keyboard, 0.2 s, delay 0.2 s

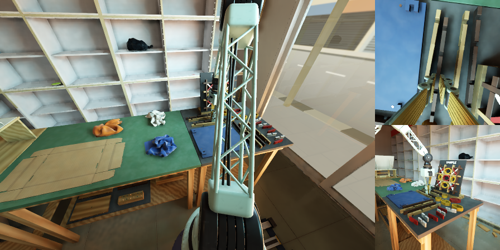R 218 613 887, 0 100 -1, -23 1 97, 11. Base. Camera 651, 0 61 79, 100 0 0

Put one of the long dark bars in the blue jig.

> r24 s12 x11
